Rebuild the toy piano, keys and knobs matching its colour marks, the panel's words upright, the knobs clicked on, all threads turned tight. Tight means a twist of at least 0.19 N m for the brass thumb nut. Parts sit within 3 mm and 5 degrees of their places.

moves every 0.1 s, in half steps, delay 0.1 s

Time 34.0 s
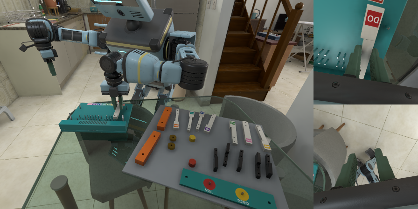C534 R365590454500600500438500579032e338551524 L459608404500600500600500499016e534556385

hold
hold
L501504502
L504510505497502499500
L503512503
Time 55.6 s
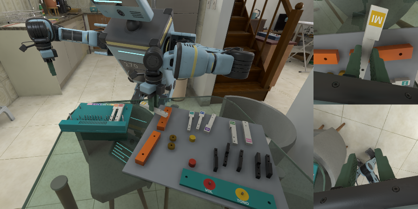C534 R365590454500600500438500579032e338551524 L496601394500600500565500576016e573550394

L425500514501538502500e429488470
L427500513500536500500
L427500515500536500500
L427500515500538500500
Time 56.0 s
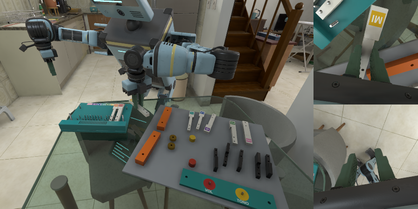C534 R365590454500600500438500579032e338551524 L477601398500600500586500552016e556548388

L427500515499538503500
L427500515499536503500
L429500515500536500500e427492495
Re500502500 L428502513500536500500
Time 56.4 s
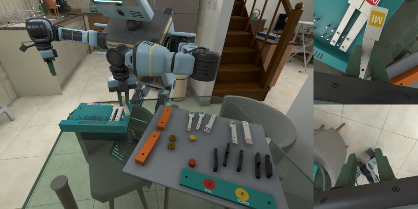C534 R365589454500600500438500579032e338550524 L461600401500600500597500526016e539548385

L430504512500536500500
L435512513500534500500
L441518513499528503500
L461530509501520502500
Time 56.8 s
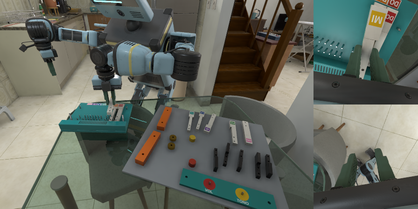C534 R365589454500600500438500579032e338551524 L448604404500600500600500502016e524550386

L478532503500512500500
L492522502
hold
L500500500
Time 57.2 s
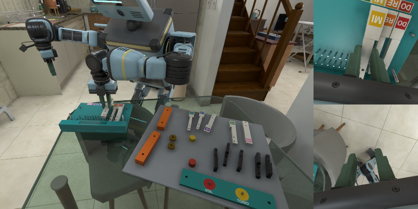C534 R365590454500600500438500579032e338551524 L446608404500600500600500499016e521553386

hold
hold
L502506499
L502510499497502499500
L500512500e496496501
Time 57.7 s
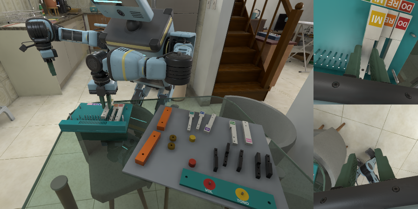C534 R365590454500600500438500579032e338551524 L446609404500600499600500498016e521553386

L500512500
L500512500
L500514500
L500512500
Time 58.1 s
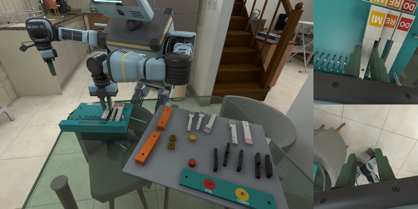C534 R365590454500600500438500579032e338551524 L446612404500600499600500498016e521553386

L500512500
hold
hold
hold
